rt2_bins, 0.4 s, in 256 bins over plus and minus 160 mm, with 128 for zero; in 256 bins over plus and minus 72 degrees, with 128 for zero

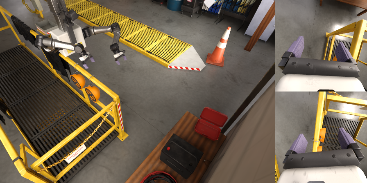R 615 -125 332, 40 14 -91, 34 -94 0, 94. L 673 229 189, 59 3 -81, 5 -100 0, 94. Base. Camera 1813 -692 1363, -46 47 -76, 72 70 -1

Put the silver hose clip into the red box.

0 128 128 128 128 128 128 0 128 128 128 128 128 128 0 191 129 126
